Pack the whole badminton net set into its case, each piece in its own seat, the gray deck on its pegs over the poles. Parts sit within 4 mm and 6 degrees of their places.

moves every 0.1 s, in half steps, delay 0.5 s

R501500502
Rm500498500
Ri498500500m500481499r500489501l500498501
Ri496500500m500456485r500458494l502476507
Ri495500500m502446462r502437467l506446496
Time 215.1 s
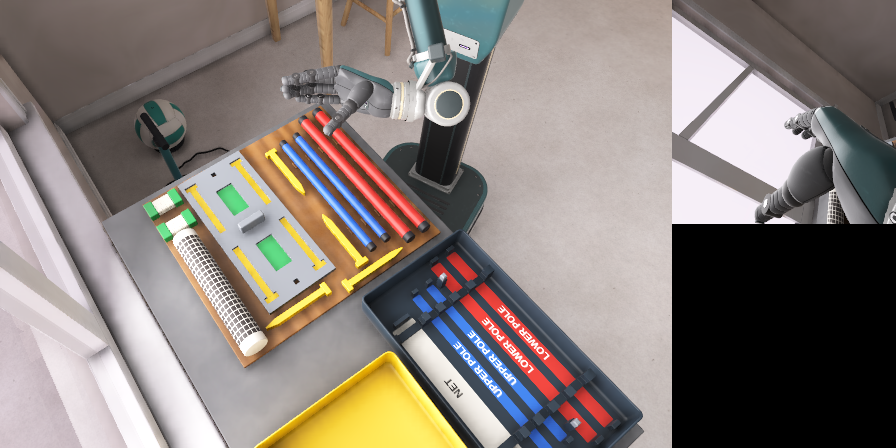C560 R484652392418494444444499583096t515488623i521606624m504606625r487607622l472604602e519606455

Rm502460457r503451448l507440468
Ri498500500m502484470l505463455
Rl501490466
Rm500499494l500500486
Ri500499500m500500496r500501495l500501494
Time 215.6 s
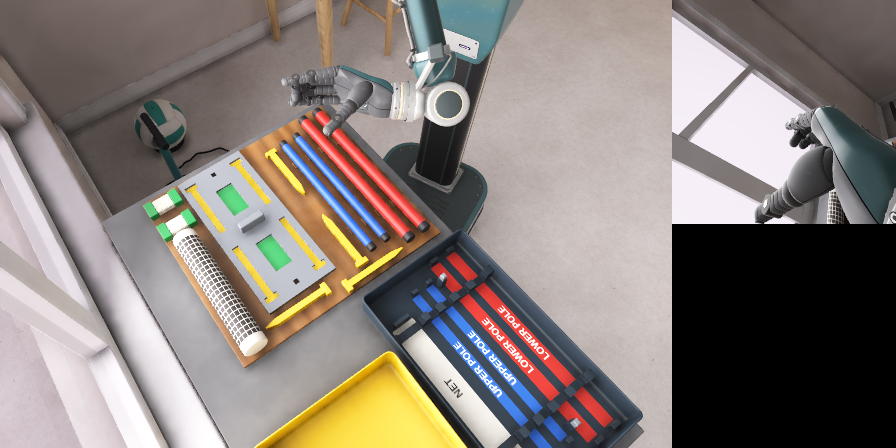C560 R484653392418494444444499583080t515488623i517606624m504560608r488561612l474575609e519606455

R507498508t500506501i500494501m500500497
R514498517t500511501i500489501e490498503
R514498517t500512501i500486501r500500499e488498502
R508500510t500513500i500486500
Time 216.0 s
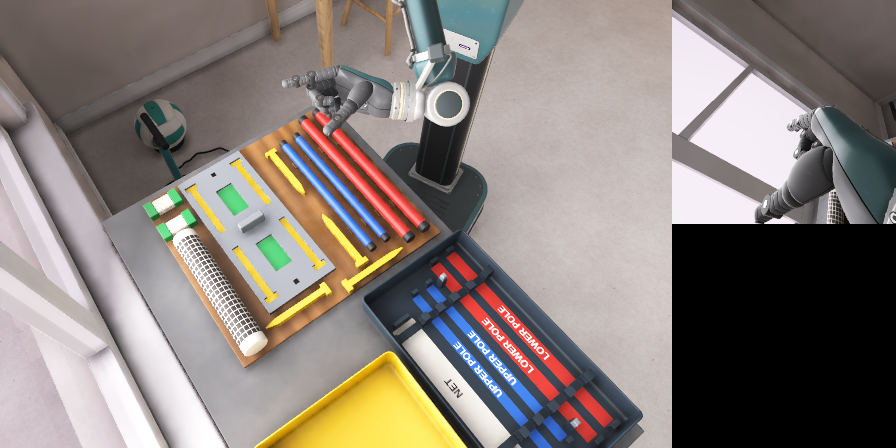C560 R484653392418494444444499583072t515488623i515605624m506544577r490540571l478538563e519606455

Rt500512500i500487500
Rt500513500i500487500
Rt500513500i500488500
Rt500511500i500489500
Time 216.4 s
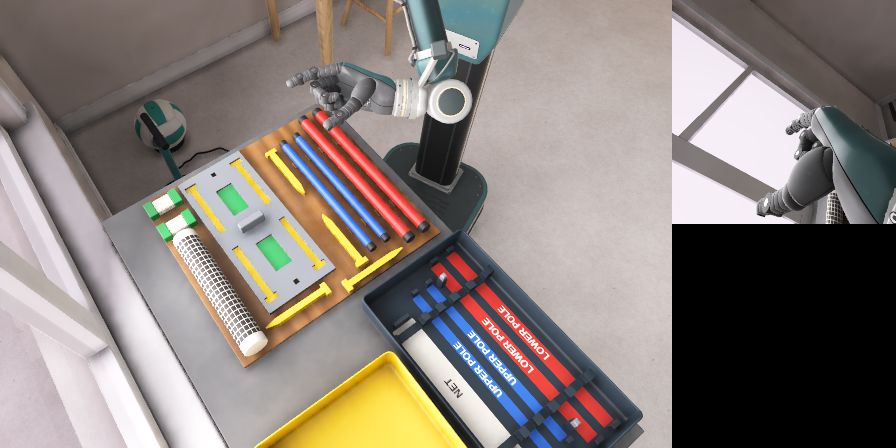C560 R486652394418494444444499583056t515498624i515593625m506544575r490541566l479539560e517606456

Rt500509500i500495500
R504498503t500499500i499500500
Rt501510498i501487497m500500498r500500499l500500499
Rt500501500i500498500m500500499r500499500l501500500
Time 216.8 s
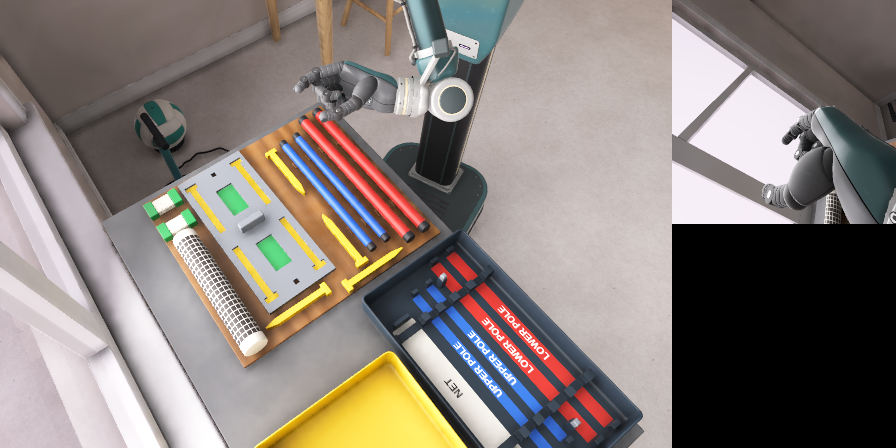C560 R486652395418494444444499583031t515514624i515576625m506544575r490540566l479539560e517606456

Rt500508499i500494499r500500499
Rt501521494i502482494m500500498r500500498l500501498
Rt499499501i499503501m500500501r500500501l500501500 B500501500
Rr500500501l500500501 B499507498
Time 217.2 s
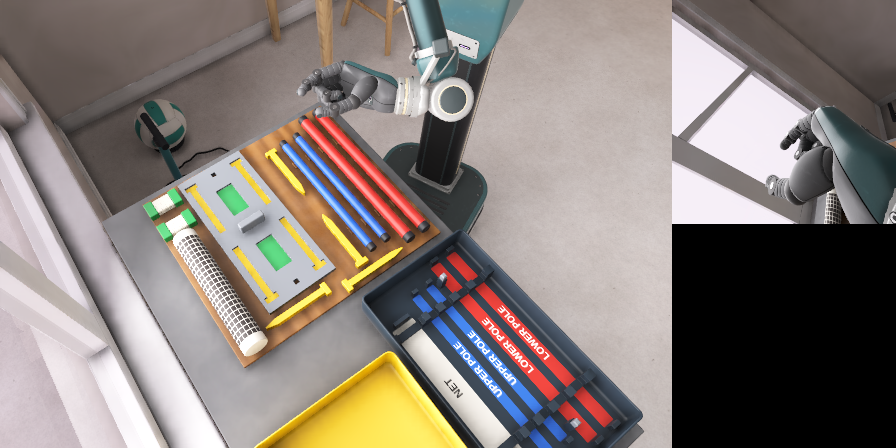C560 R486652395418494444444499583020t515521624i515569625m506544574r490540566l479539560e518606456

R504500503t499488503 B497518496
B494532493
B492544490
Ri500501500 B490553488
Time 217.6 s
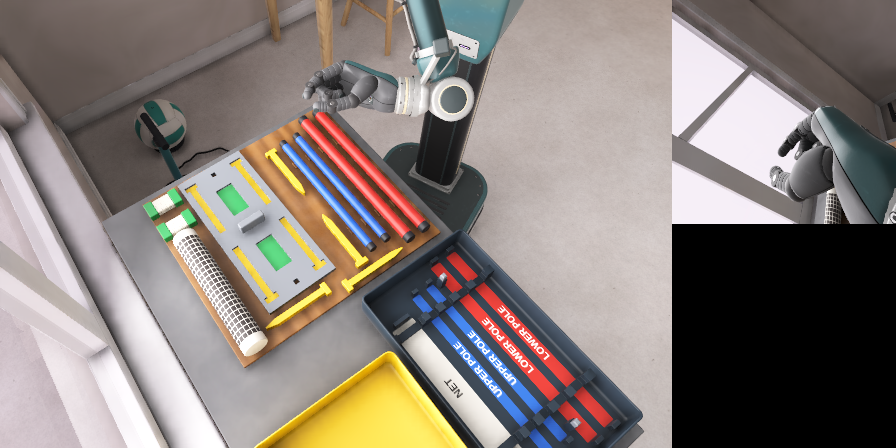C560 R486652395418494444444499583000t516536622i516556622m506544572r490540565l479540558e518606456

B490559487
B489562486
B490562486
B490559486
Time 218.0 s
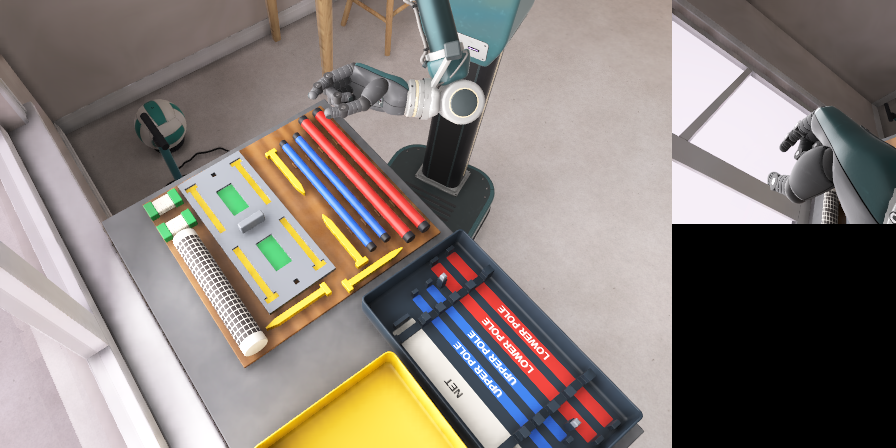C560 R494652392417494445445499584017t515524625i515569626m506544574r490540566l479539560e528606452

B491554488
B492545490
B494535492
B496523495
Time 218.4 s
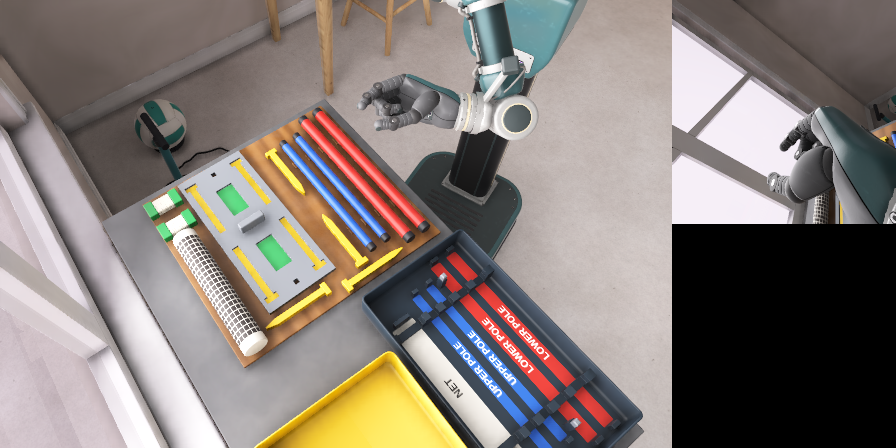C560 R514652385415494448448499586018t515524625i515569626m506544574r490540566l479539560e549606444

hold
hold
hold
hold
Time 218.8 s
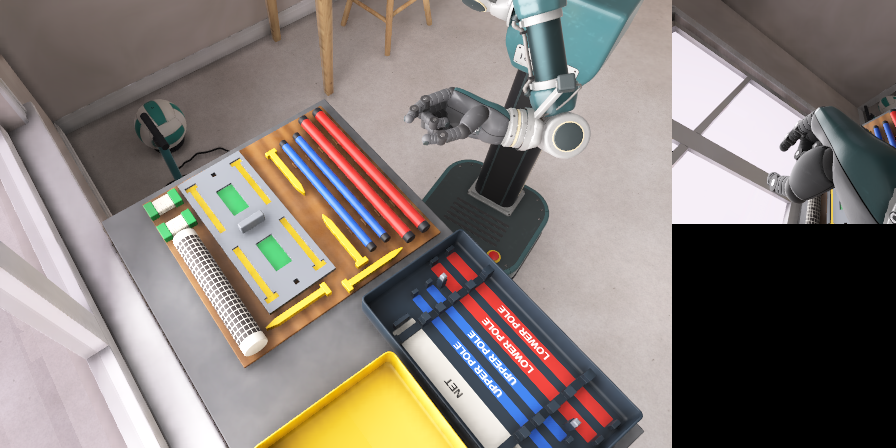C560 R529652379413493451451499587018t515524625i515569626m506544574r490540566l479539560e565606437

hold
hold
hold
hold
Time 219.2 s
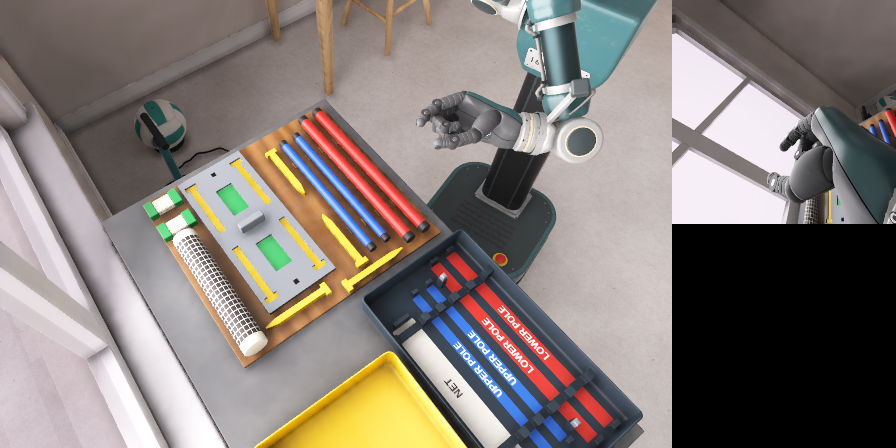C560 R530652378413494451451499587018t515524625i515570626m506544574r490540566l479539560e567606436

hold
hold
R499504503498500497500
R496514505497500490500
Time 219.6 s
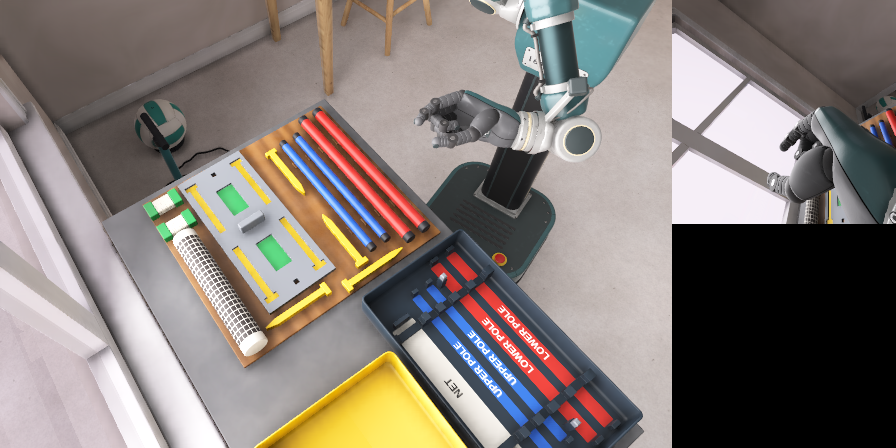C560 R530652378413494451451499587018t515524625i515570626m506544574r490540566l479539560e567606436

R493526508497502481500
R490538510494502473500e472502504
R487550514492504465500e464502506
R489562517489506460500e454506507
R494572522487508452500e442510511
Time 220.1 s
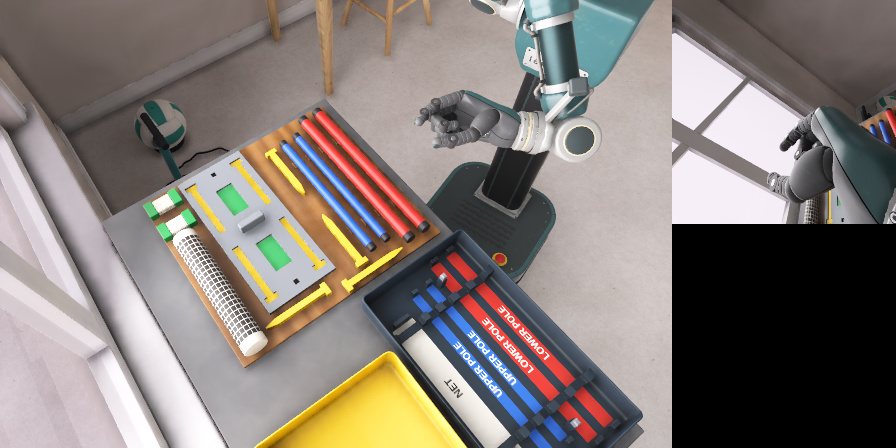C560 R530653378413495451451501587018t515524625i515570626m506544574r490540566l479539560e566606437

R500582525482512443500e434512516
R509588529480516436500e427514520
R522590531478520432500e420520524
R538588531477526426500e415526529
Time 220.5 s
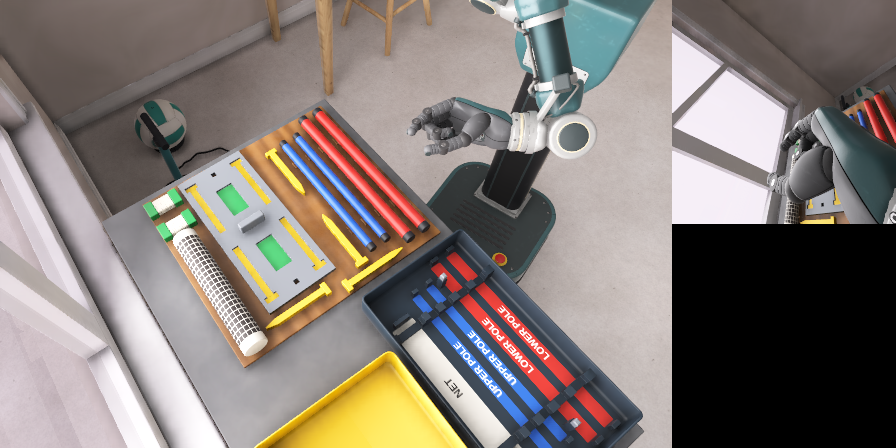C560 R528662381412510453455514588018t515524625i515570626m506544574r490540566l479539560e559606438

R554584532474532421500e409532534
R568572531474540416500e406538541
R580556529475546413500e405546548
R591534523476554411500e407552554
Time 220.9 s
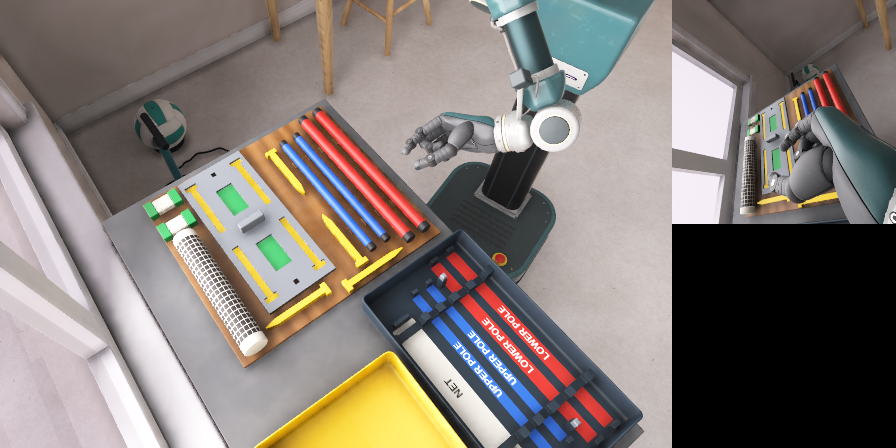C560 R528681386418540458475540588018t515524625i515570626m506544574r490540566l479539560e545609442

R596510516479562409500
R594484509482568405500
R584458499485572403500
R569438484486574400500
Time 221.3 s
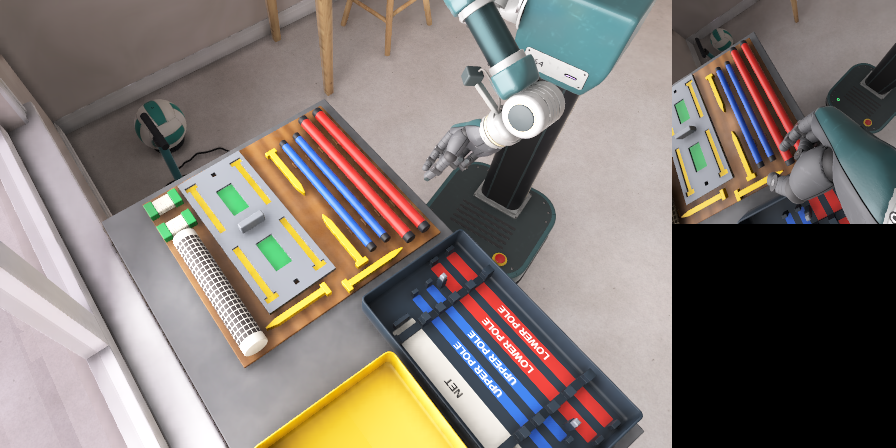C560 R541699393441573466525556579018t515524625i515570626m506544574r490540566l479539560e526616450

R546432463484574401500e426604577
R516444443478570411500e436616570
R487460436474564425500e450618562
R466472448478562432500e462614567
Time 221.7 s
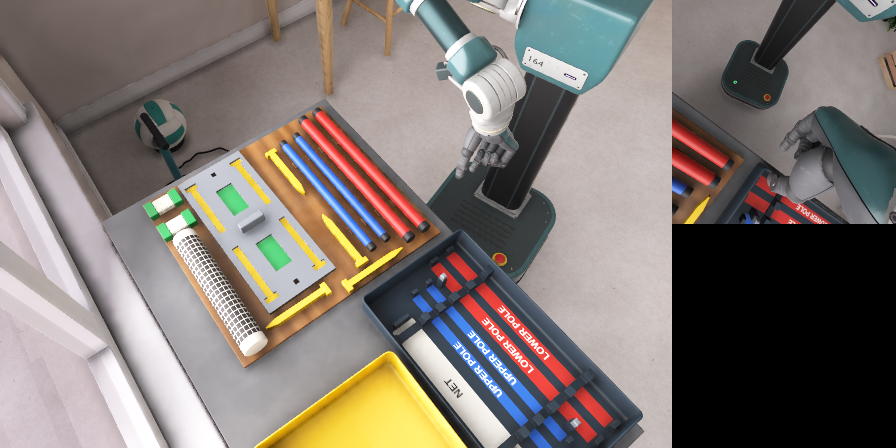C560 R561700396482594471584530546018t515524625i515570626m506544574r490540566l479539560e509628464

R449478471487562432500e473606579
R432484497499564428500e484600596
R419494515509562426500e494590609
R408506528517562429500e509576614
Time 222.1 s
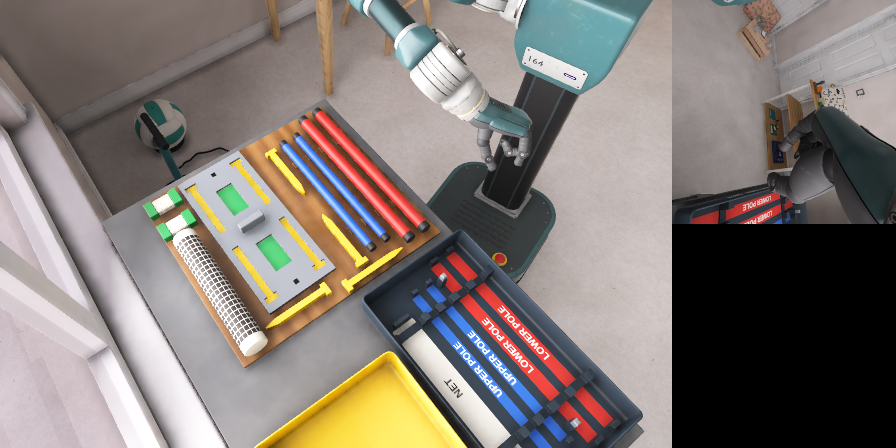C560 R570687387525587457596471497018t515524625i515570626m506544574r490540566l479539560e496649478

R404520537520560434500e517554614
R403532544524560441500e527536611
R407544551527558446500
R413548557528556452500
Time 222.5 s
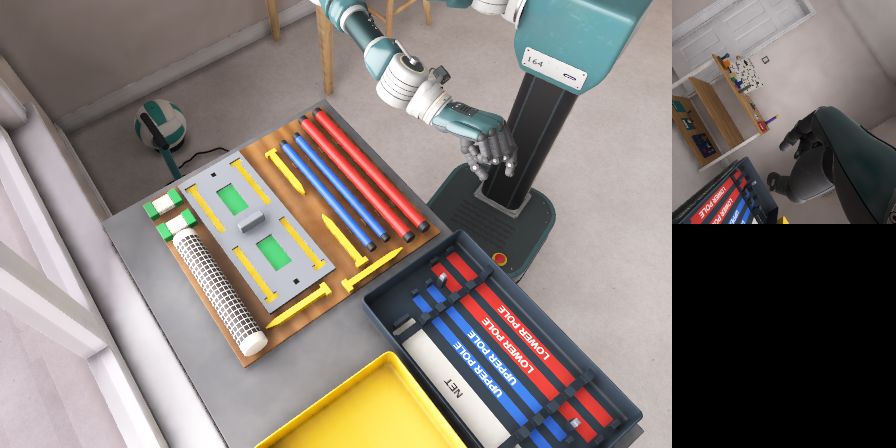C560 R558683381539568438562431463018t515524625i515570626m506544574r490540566l479539560e493668496

R420558563531554457500
R432558567531550462500
R443560571533546468500
R453558572531542474500
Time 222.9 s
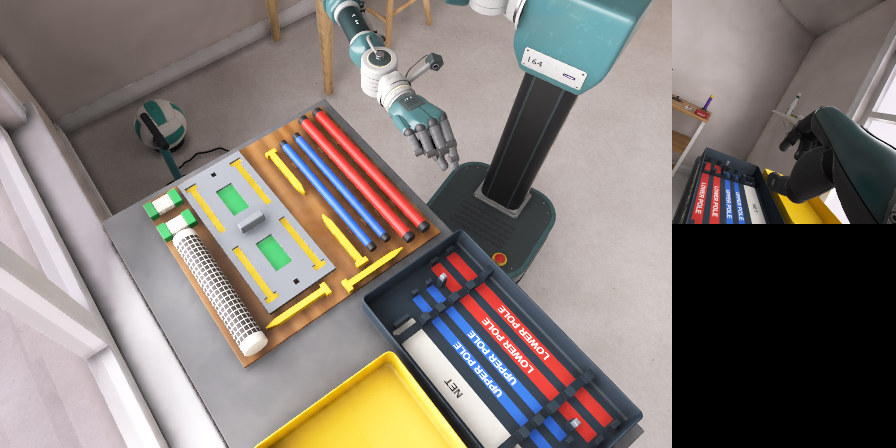C560 R538687389540560431504423436018t515524625i515570626m506544574r490540566l479539560e497676518

R461556570531538478500
R471552567530534479500
R479544562527530483500
R486538558524526486500
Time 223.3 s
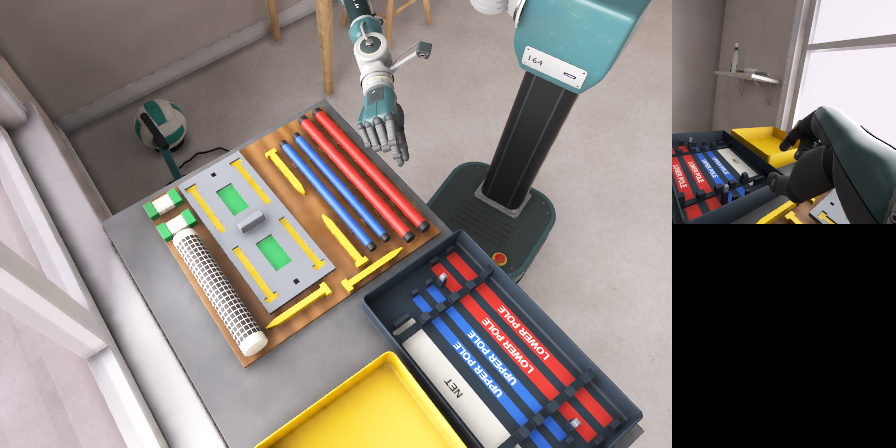C560 R522699403533564431458444429018t515524625i515570626m506544574r490540566l479539560e505673535

R493532550522520490500e522458520
R496526541518516492500e515442510
R498520533517512493500
R499514523511510496500
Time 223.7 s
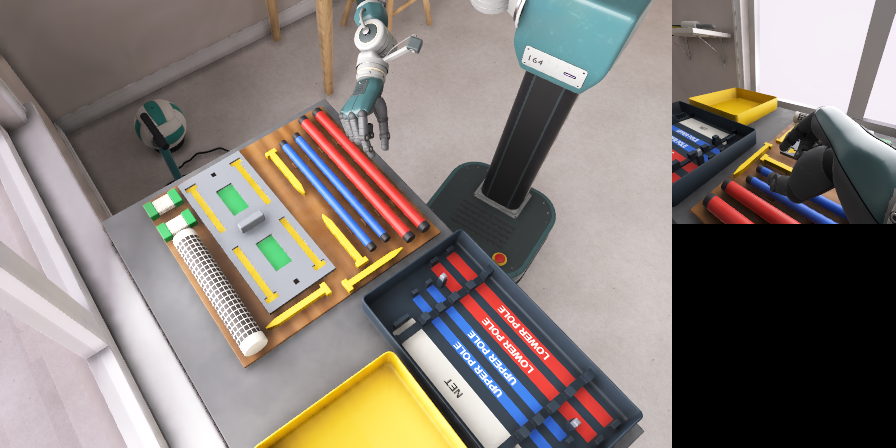C560 R513710417526574438432468434018t515524625i515570626m506544574r490540566l479539560e512668545

R502506512
R503502505502502499500
R503500501502500499500
R502500499
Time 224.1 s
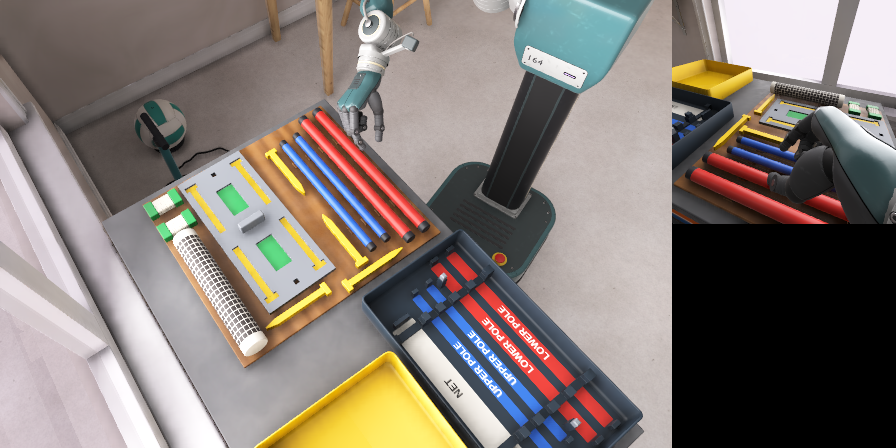C560 R511717427523580445421482441018t515524625i515570626m506544574r490540566l479539560e516660548

hold
hold
hold
R503528501
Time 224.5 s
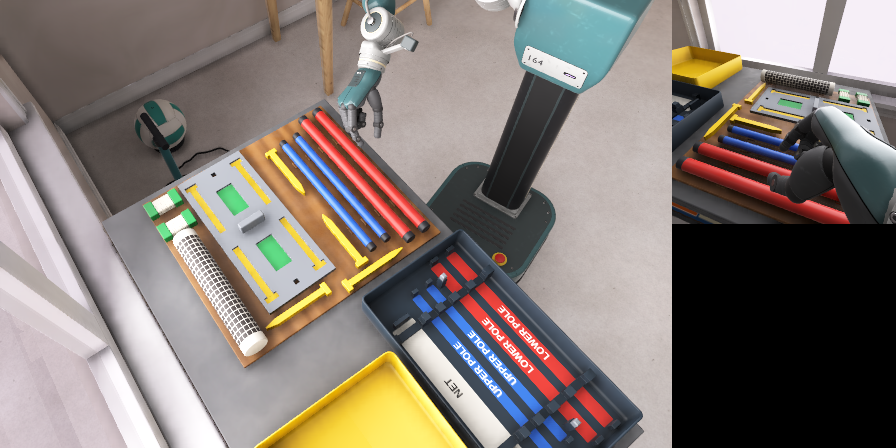C560 R511718430523582447419486443018t515524625i515570626m506544574r490540566l479539560e516659548

R502556503
R502572503
R502568503
R502564503502500499500
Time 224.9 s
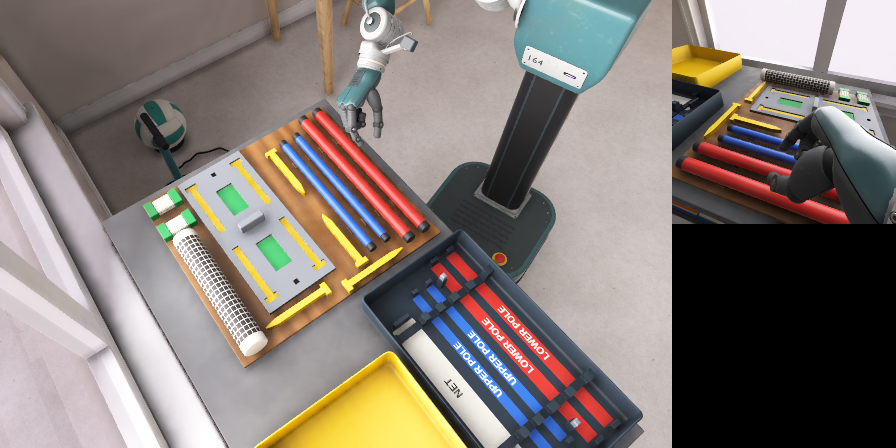C560 R511718430523582448419486443018t515524625i515570626m506544574r490540566l479539560e516659548

R502558503
R502548503
R503540501
R503530501
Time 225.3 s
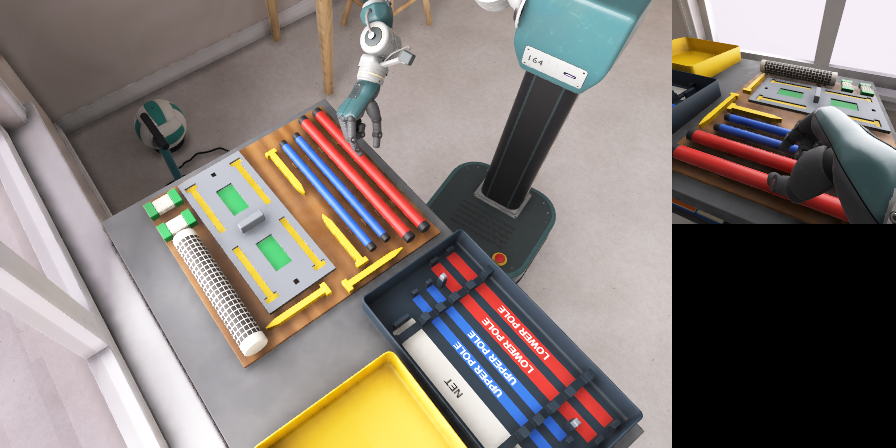C560 R511731431523582448419486443018t515524625i515570626m506544574r490540566l479539560e513664546

R502522499
R502510499
hold
hold
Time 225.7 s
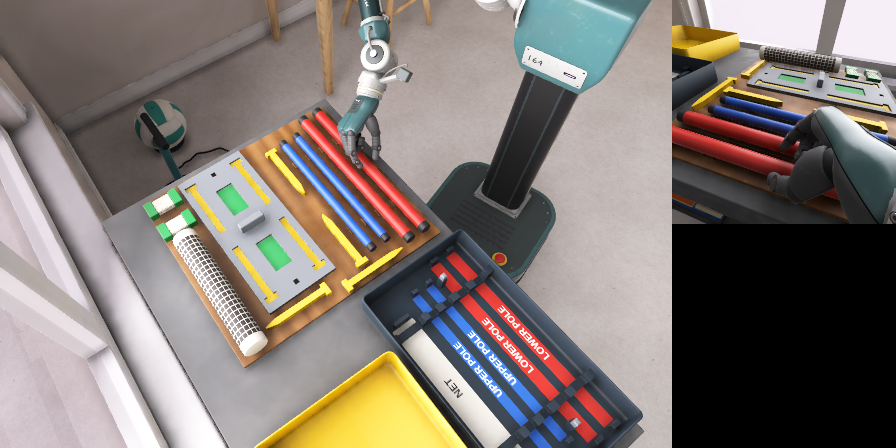C560 R511741431524582448419487443018t515524625i515570626m506544574r490540566l479539560e511668543

hold
hold
hold
hold
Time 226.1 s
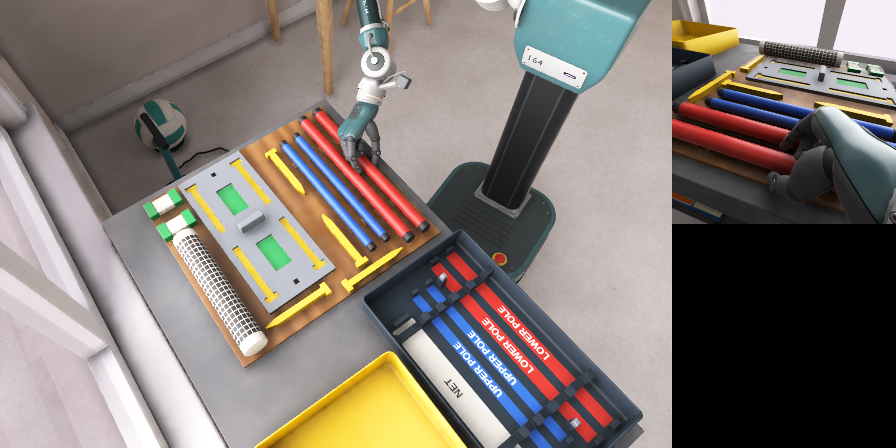C560 R511744431524582448419487443017t515524624i515569626m506544574r490540566l479539560e510670542

Rt500499500
hold
Rt499498500
Rl500500499
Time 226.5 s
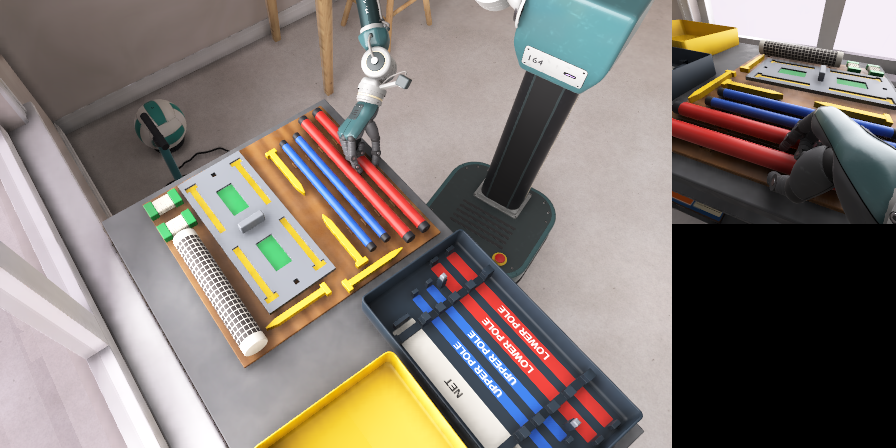C560 R511744431524582448419487443017t515524624i515569626m506544574r490540566l479539560e510670542

hold
Rt500503500i500495500
Rt500504500i500494500
R502498499t500504500i500494500l500500501
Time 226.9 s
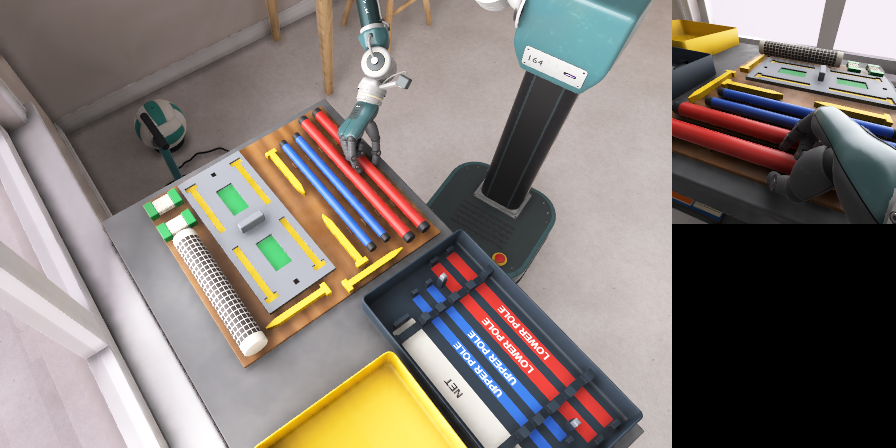C560 R511744431524582448419487443017t515524624i515569626m506544574r490540566l479539560e510670542

Rt500504500i500499500
Rt500501500
R503498501t500504499i501493498l500500499
Rt501508498i502488497m500500497r500500497l501500497
Rt501512497i502485496
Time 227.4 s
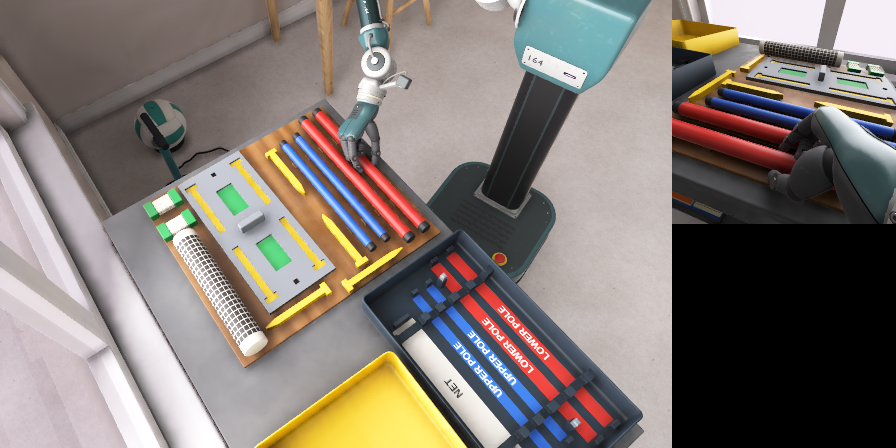C560 R511744431524582448419487443012t515527624i515565626m506544574r490540566l479539559e510670542

R503494501m500500497r500500497l501501497
R503478501t501512497m500500497r500500497
R503458494m500500497r500500497l500500498
R504438475500500500500t501513496m500500497r500500497l500500498
R510428451503500496500m500500497r500500497l500500498
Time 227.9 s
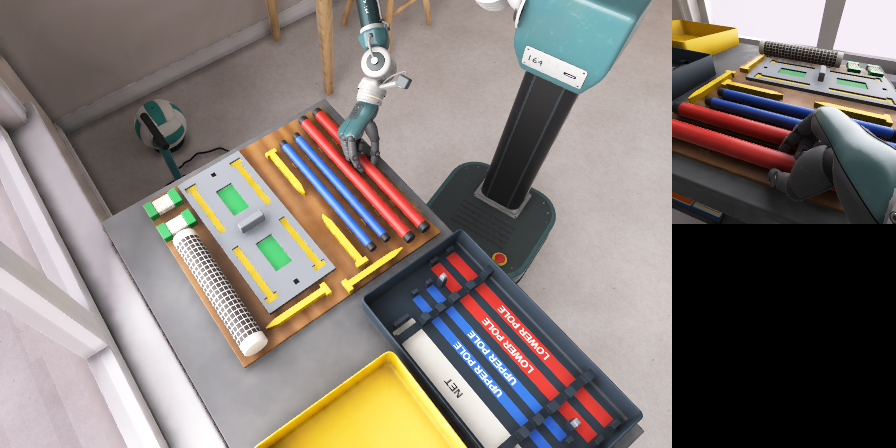C560 R511744431524582448419487443010t515528624i516564626m506544572r490540564l479539558e510670542

R517434424503500494500
R524446404505500493500m500500497r500501498l500501498
R536464391507500492500
R547474391508500489500t502513497m500500497r499501498l500501498
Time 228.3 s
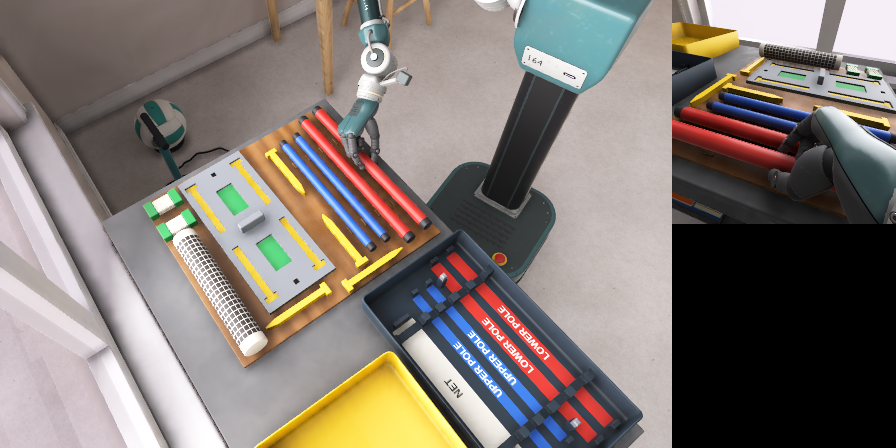C560 R511739430524582448419487443010t515528624i515563626m506544569r490540561l479540555e511668543

R560484398508500489500e460568371
R571490406508500489500e472556367
R583494415508500489500m500501499r500502499l500501499e486550364
R592498422508500489500e497544367
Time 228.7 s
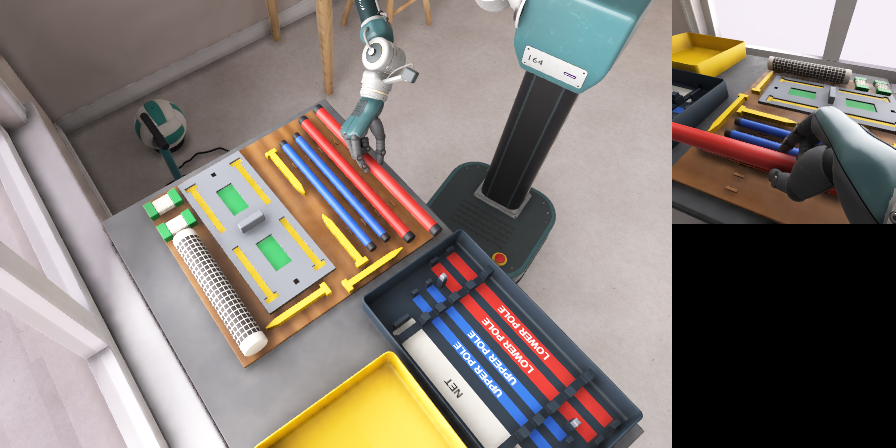C560 R515727414527583451419492442010t515528624i515563626m506544565r491541558l479541553e502680529

R595498429508500489500e508536370
R595498429508500489500e518530368
R591498424508500489500e528524370
R587500417509500488500e535518373
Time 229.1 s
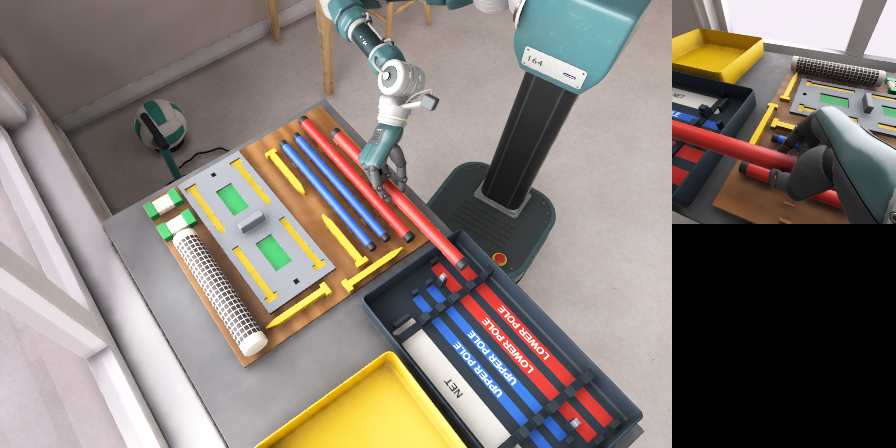C560 R527724394534583456419503442010t515528624i515563626m506544563r490541557l478541551e496693501

R581498411509500488500e541512381
R575498408509500488500e550508388
R571500406508500489500e555500394
R571504406508500489500e559496401
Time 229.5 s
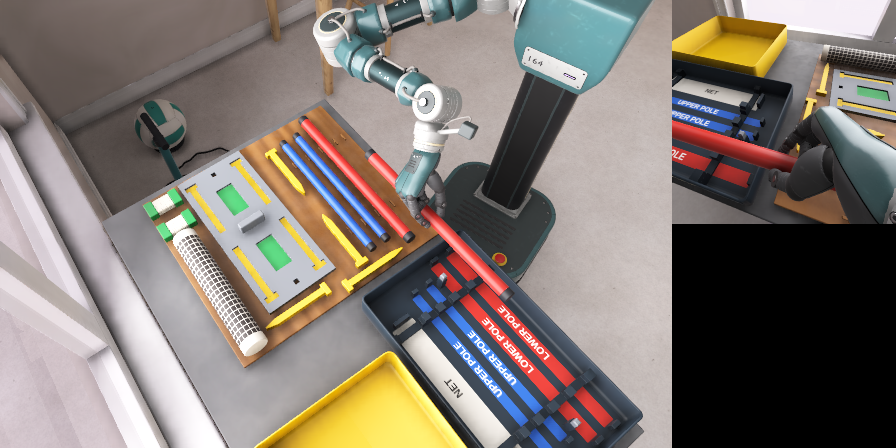C560 R546724379541582461419512442011t515528624i515563626m506545562r490543556l478542551e499700474

R571504406508500489500
R569512407508500489500
R563520412504502491500
R555530426502502495500
